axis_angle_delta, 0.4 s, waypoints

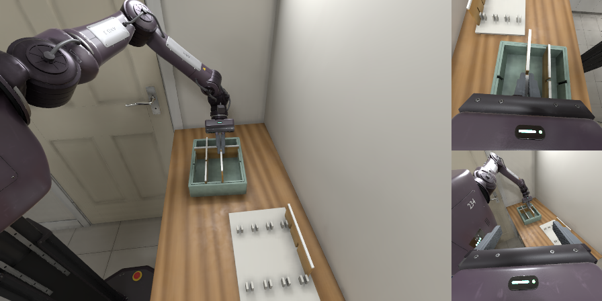R 317 -62 516, -10 92 -38, 99 11 0, 110. L 272 559 113, 30 -60 -74, -90 -45 0, 5. Base. Camera 547 5 635, -32 69 -64, 92 40 -2

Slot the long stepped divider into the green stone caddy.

right position: 0.0 0.0 0.0
left position: 0.0 0.0 -1.6; gripper: 0.0
